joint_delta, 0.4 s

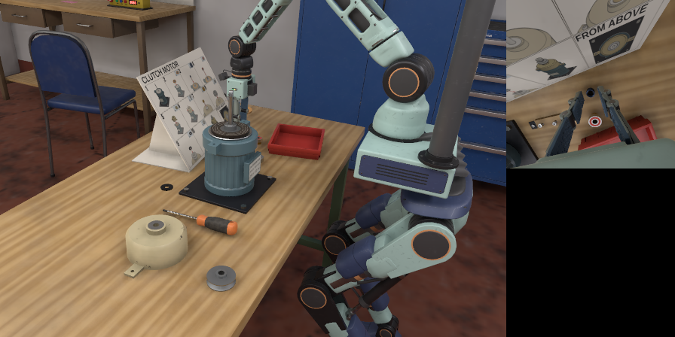R joints 6 43 -8 96 8 41 -18, 542 -110 35, 0 0 -100, -1 -100 0, 35. Torso joints 264. Base. Camera -41 1136 606, 35 -82 -46, -91 -41 4

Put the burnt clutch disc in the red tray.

R465396488514482589536500 B500500500
